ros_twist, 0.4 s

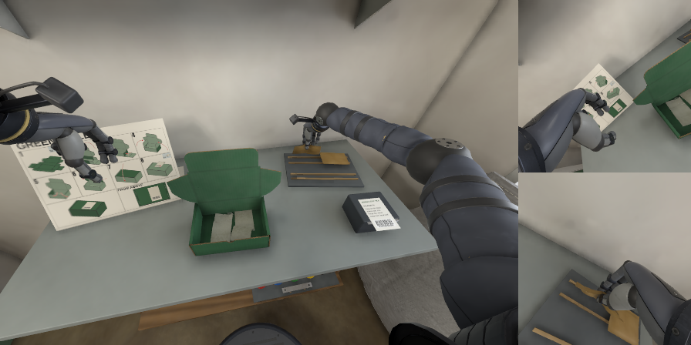R 748 -318 941, 0 0 -100, 99 -15 0, 0, tips 14 37 126, 21 54 126, 2 52 127, -13 47 121, -28 49 109. L 446 249 1175, 0 0 -100, -100 0 0, 40, tips 15 -19 124, 24 -74 125, 6 -74 125, -10 -40 66, -21 -39 60. Base. Camera 130 -13 1427, 70 -11 -70, -16 -99 0

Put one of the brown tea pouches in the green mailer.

right_twist: {linear: {x: 0.000, y: 0.000, z: 0.009}, angular: {x: 0.02, y: -0.02, z: 0.00}}
right_gripper: {position: 0.000}
right_thumb: {thumb_x: 0.000, thumb_y: 0.000, thumb_z: 0.000}
right_index: {index_x: 0.000, index_y: 0.000, index_z: 0.000}
right_middle: {middle_x: 0.000, middle_y: 0.000, middle_z: 0.000}
right_ring: {ring_x: 0.000, ring_y: 0.000, ring_z: 0.000}
right_little: {little_x: 0.000, little_y: 0.000, little_z: 0.000}
left_twist: {linear: {x: 0.000, y: 0.000, z: 0.000}, angular: {x: 0.00, y: 0.00, z: 0.00}}
left_gripper: {position: 0.040}
left_thumb: {thumb_x: 0.000, thumb_y: 0.000, thumb_z: 0.000}
left_index: {index_x: 0.000, index_y: 0.000, index_z: 0.000}
left_middle: {middle_x: 0.000, middle_y: 0.000, middle_z: 0.000}
left_ring: {ring_x: 0.000, ring_y: 0.000, ring_z: 0.000}
left_little: {little_x: 0.000, little_y: 0.000, little_z: 0.000}
cmd_vel: {linear: {x: 0.000, y: 0.000}, angular: {z: 0.000}}
